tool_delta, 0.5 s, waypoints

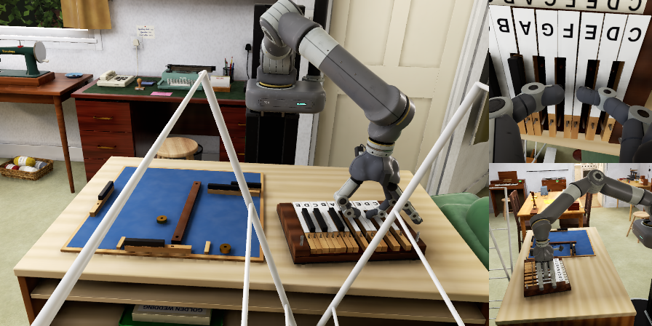R 311 520 836, -5 100 0, 99 5 10, 14, tips 0 -20 158, 30 126 155, 0 18 160, -30 126 156. Base. Camera 570, 1 42 91, 100 -3 0

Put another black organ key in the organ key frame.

R524460462500500527499t500500500i500499501m500501501r500499501 B500500500
